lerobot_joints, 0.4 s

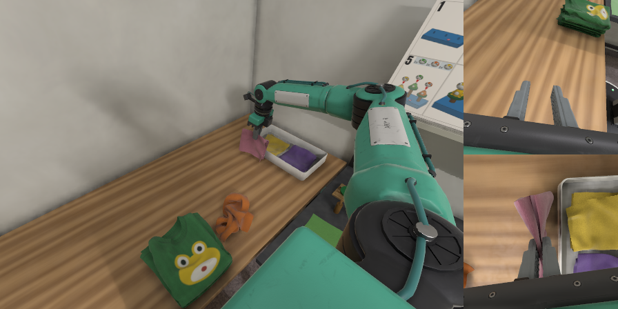R joints 87 71 -102 68 96 -68 -11, 607 -661 892, 13 1 -99, 13 -99 0, 6. L joints 94 79 -115 104 147 -50 -89, 514 345 941, 14 -81 -57, -98 -18 1, 30. Torso joints 640. Base. Head -43 40. Camera 116 -58 1441, 56 -52 -65, -68 -73 0
{"right_j1.pos": 87.1, "right_j2.pos": 71.0, "right_j3.pos": -102.1, "right_j4.pos": 67.9, "right_j5.pos": 96.1, "right_j6.pos": -68.3, "right_j7.pos": -11.2, "right_grip.pos": 6, "left_j1.pos": 93.7, "left_j2.pos": 79.5, "left_j3.pos": -115.5, "left_j4.pos": 103.7, "left_j5.pos": 147.1, "left_j6.pos": -49.8, "left_j7.pos": -89.4, "left_grip.pos": 28, "t1.pos": 640.3, "forward.pos": 0.0, "left.pos": 0.0, "turn_left.pos": 0.0, "pan.pos": -43.0, "tilt.pos": 40.2}

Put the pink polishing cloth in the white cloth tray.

{"right_j1.pos": 85.8, "right_j2.pos": 70.1, "right_j3.pos": -102.8, "right_j4.pos": 61.5, "right_j5.pos": 98.6, "right_j6.pos": -66.2, "right_j7.pos": -18.2, "right_grip.pos": 0, "left_j1.pos": 93.6, "left_j2.pos": 79.4, "left_j3.pos": -115.5, "left_j4.pos": 103.6, "left_j5.pos": 147.2, "left_j6.pos": -49.7, "left_j7.pos": -89.6, "left_grip.pos": 28, "t1.pos": 641.7, "forward.pos": 0.0, "left.pos": 0.0, "turn_left.pos": 0.0, "pan.pos": -43.0, "tilt.pos": 40.2}
